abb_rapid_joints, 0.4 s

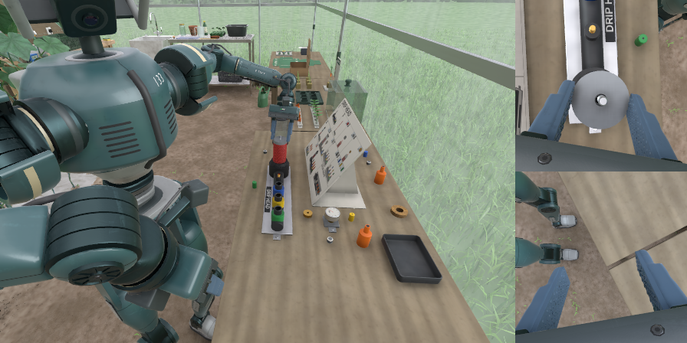R joints 123 59 -121 118 -57 63 -53, 381 -174 303, -6 43 -90, 99 16 1, 66. L joints 91 121 -106 102 -68 79 -103, 195 524 177, 8 -42 -90, -98 -18 -1, 51. Torso joints 497. Base. Camera 579 -326 648, -41 72 -56, 87 49 -1
T_ROB_R: MoveAbsJ [122.6,59.4,-121.3,118.1,-56.9,63.4,-52.5], vmax, fine, tool0;
T_ROB_R: g_MoveTo 65.6;
T_ROB_L: MoveAbsJ [91.0,120.6,-106.4,102.4,-68.2,79.1,-103.4], vmax, fine, tool0;
T_ROB_L: g_MoveTo 51.5;
Set_torso [497.2];
Set_base [0.0,0.0,0.0];

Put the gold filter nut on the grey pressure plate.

T_ROB_L: MoveAbsJ [91.0,120.7,-106.5,102.5,-68.2,79.0,-103.4], vmax, fine, tool0;
T_ROB_L: g_MoveTo 66.5;
Set_base [-0.1,0.1,0.0];
